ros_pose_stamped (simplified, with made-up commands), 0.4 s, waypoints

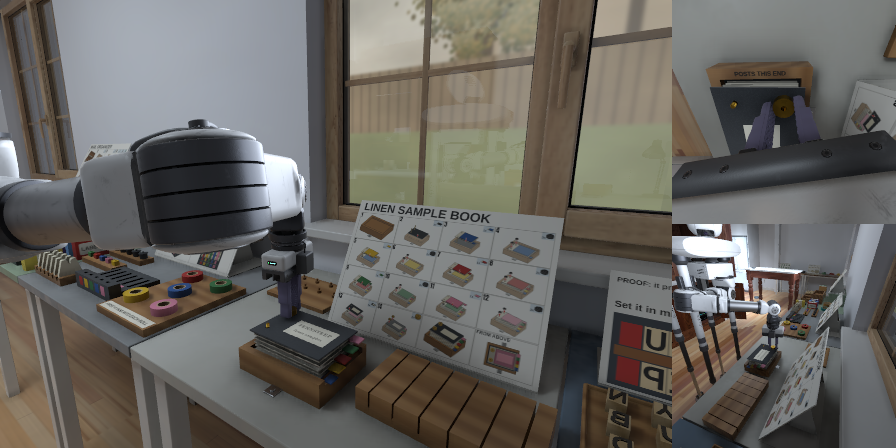R 652 -107 91, 1 0 -100, 95 30 1, 25. Base. Camera 222 -593 392, 74 64 -21, 65 -76 -1
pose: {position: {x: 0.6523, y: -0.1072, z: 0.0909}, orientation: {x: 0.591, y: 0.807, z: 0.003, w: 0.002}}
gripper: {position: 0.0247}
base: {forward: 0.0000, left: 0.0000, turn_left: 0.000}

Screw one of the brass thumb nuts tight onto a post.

pose: {position: {x: 0.6529, y: -0.1068, z: 0.0913}, orientation: {x: 0.588, y: 0.809, z: 0.008, w: 0.003}}
gripper: {position: 0.0353}
